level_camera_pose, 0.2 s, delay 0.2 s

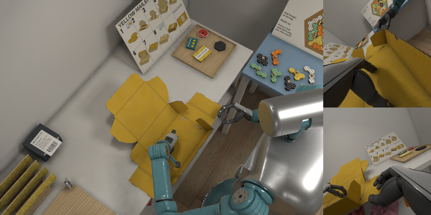R 298 1521 753, -87 31 -37, -41 -7 91, 25, tips 15 27 124, 21 67 125, 4 67 125. L 59 1551 617, -1 100 3, -39 2 -92, 96, tips 16 11 123, 21 -106 124, 3 -107 125. Base. Camera 2365, 1 88 47, 100 -1 0
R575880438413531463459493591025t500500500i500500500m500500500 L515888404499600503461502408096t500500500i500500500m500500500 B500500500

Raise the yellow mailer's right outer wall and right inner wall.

R587899443401503484484502599012t500507500i500494500m500492500 L515890404500600502460501408087t499495501i501501501m503502501
